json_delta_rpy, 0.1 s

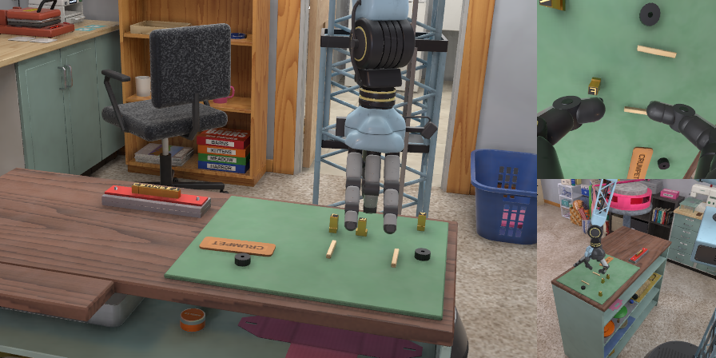R 694 -60 889, 3 0 -100, 100 -3 3, 44, tips 0 -35 158, 30 125 157, 0 32 160, -30 125 156. Camera 1850 -148 1359, -93 -7 -35, -9 100 3

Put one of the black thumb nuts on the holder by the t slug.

{"arm": {"position": {"x": 9.0, "y": 23.2, "z": -3.2}, "rotation": {"roll": 0.0, "pitch": 0.1, "yaw": 0.2}}}
